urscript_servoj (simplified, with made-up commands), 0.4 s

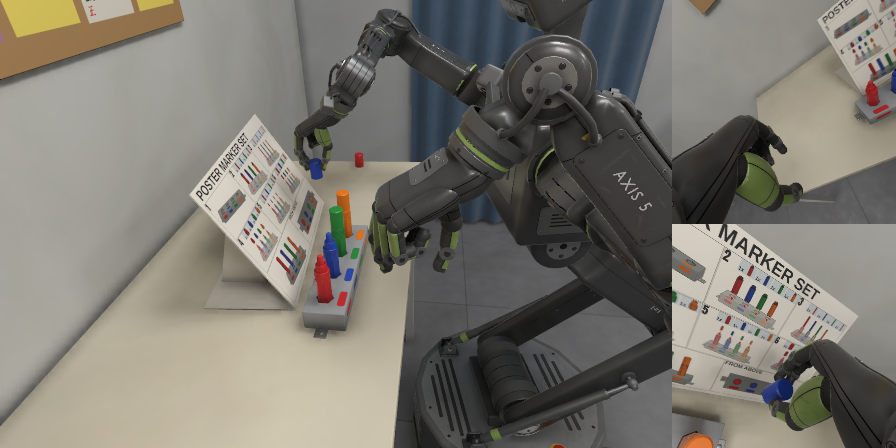R joints 124 27 -106 108 82 -89 101, 482 -100 187, 1 -1 -100, 91 -40 1, 20, tips 15 28 124, 23 64 125, 6 64 125, -10 43 56, -22 42 51. L joints 130 88 -79 108 98 -103 18, 340 431 300, 0 0 -100, -100 9 0, 27, tips 15 -17 125, 15 -75 125, 6 -44 74, -10 -41 66, -21 -39 59. Torso joints 277. Base. Camera 399 817 599, 5 -85 -53, -100 0 -8
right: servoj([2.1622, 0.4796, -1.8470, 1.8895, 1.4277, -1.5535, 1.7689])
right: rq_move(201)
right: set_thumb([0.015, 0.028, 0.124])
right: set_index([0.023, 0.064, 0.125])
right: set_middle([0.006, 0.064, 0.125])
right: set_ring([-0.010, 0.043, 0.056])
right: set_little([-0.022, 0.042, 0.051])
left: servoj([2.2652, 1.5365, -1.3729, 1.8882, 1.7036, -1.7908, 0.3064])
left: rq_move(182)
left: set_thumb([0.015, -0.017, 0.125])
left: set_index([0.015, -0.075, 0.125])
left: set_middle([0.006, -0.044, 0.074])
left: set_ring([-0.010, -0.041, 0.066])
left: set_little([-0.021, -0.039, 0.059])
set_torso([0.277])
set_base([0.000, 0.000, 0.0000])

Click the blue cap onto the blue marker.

right: servoj([2.1539, 0.2029, -1.7766, 1.7295, 1.5006, -1.5925, 1.8508])
right: rq_move(241)
right: set_thumb([0.015, 0.042, 0.120])
right: set_index([0.023, 0.055, 0.122])
right: set_middle([0.006, 0.057, 0.123])
right: set_ring([-0.010, 0.043, 0.055])
right: set_little([-0.022, 0.042, 0.050])
left: servoj([2.2668, 1.5337, -1.3717, 1.8873, 1.7046, -1.7926, 0.3083])
left: set_index([0.015, -0.076, 0.125])
left: set_ring([-0.010, -0.041, 0.065])
set_base([0.000, 0.000, -0.0003])
